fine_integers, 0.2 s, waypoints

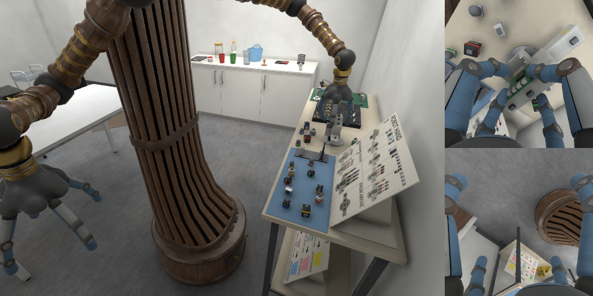R 49 -638 980, 0 0 -100, 0 100 0, 195, tips 0 -110 179, 109 0 179, 0 109 179, -109 0 179. L 615 371 908, 4 1 -100, -1 100 1, 45, tips 0 32 178, 33 0 178, 0 -33 178, -65 0 191. Base. Camera 581 -784 1448, -37 74 -56, 90 43 -3
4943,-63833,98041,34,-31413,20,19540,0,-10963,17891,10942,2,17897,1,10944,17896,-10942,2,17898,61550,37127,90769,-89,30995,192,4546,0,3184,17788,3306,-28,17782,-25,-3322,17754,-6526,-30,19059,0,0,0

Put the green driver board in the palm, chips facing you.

4946,-63821,98048,35,-31406,11,19540,0,-10955,17894,10935,1,17900,1,10935,17900,-10935,2,17900,61542,37159,90391,-95,30991,190,3027,0,1984,17188,3319,-27,17778,-25,-1522,16954,-6925,-30,18959,15,-4,-2
